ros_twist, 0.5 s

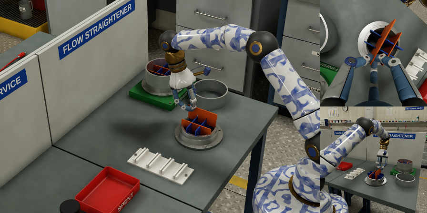R 547 -102 94, -34 -1 -94, 0 100 -1, 0, tips 0 -9 146, 5 4 145, -5 4 145. Base. Camera -150 1244 1185, 42 -69 -58, -85 -52 0

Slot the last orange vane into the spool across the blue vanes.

twist: {linear: {x: -0.001, y: 0.001, z: -0.025}, angular: {x: 0.00, y: 0.00, z: 0.00}}
gripper: {position: 0.031}
thumb: {thumb_x: 0.000, thumb_y: 0.000, thumb_z: 0.000}
index: {index_x: 0.000, index_y: 0.000, index_z: 0.000}
middle: {middle_x: 0.000, middle_y: 0.000, middle_z: 0.000}
cmd_vel: {linear: {x: 0.000, y: 0.000}, angular: {z: 0.000}}
